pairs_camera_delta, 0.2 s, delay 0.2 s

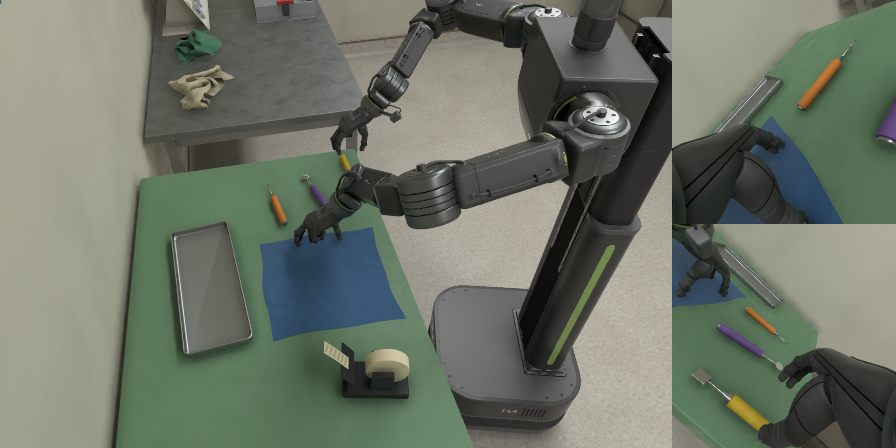R 39 -204 1384, -5 72 69, -97 13 -21, 52, tips 13 7 105, 20 71 105, 5 72 105, -9 33 55, -18 33 51. L -41 36 1248, 0 72 70, 99 -8 9, 81, tips 13 10 103, 20 -89 104, 5 -91 105, -9 -34 56, -18 -32 51. Base. Camera 912, -2 -71 -70

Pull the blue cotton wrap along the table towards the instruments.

R: position x=+0 y=+0 z=+0 thumb thumb_x=+0 thumb_y=+0 thumb_z=+0 index index_x=+0 index_y=+0 index_z=+0 middle middle_x=+0 middle_y=+0 middle_z=+0 ring ring_x=+0 ring_y=+0 ring_z=+0 little little_x=+0 little_y=+0 little_z=+0 | L: position x=-3 y=-21 z=-12 rotation rx=+0.1 ry=+0.2 rz=-0.1 thumb thumb_x=+1 thumb_y=+0 thumb_z=+0 middle middle_x=+1 middle_y=+1 middle_z=+1 ring ring_x=+0 ring_y=+0 ring_z=+0 little little_x=+1 little_y=+0 little_z=+0 | base forward=+0 left=+0 turn_left=+0.0
